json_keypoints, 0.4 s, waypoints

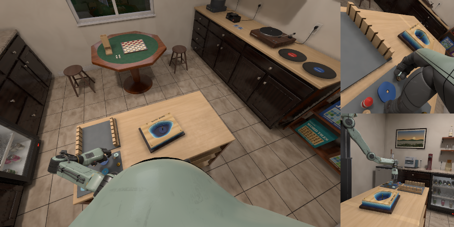R 437 412 70, 0 0 -100, 53 -85 0, 68, tips 20 12 149, 31 100 150, 8 99 150, -13 48 80. Base. Camera 103 -11 954, 59 -9 -80, -15 -99 0
{"arm": {"points": [436.5, 411.4, 190.0, 413.2, 448.9, 70.0, 460.1, 374.2, 70.0], "thumb": [19.6, 12.4, 148.8], "index": [30.6, 99.8, 150.3], "middle": [8.2, 99.5, 149.8], "ring": [-13.2, 48.2, 79.9]}, "base": [0.0, 0.0, 0.000]}

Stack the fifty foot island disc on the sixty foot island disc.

{"arm": {"points": [437.5, 410.8, 149.7, 414.0, 448.5, 29.7, 461.2, 373.5, 29.6], "thumb": [19.6, 12.3, 148.8], "index": [30.6, 100.1, 150.3], "middle": [8.2, 98.8, 149.8], "ring": [-13.2, 48.3, 80.2]}}
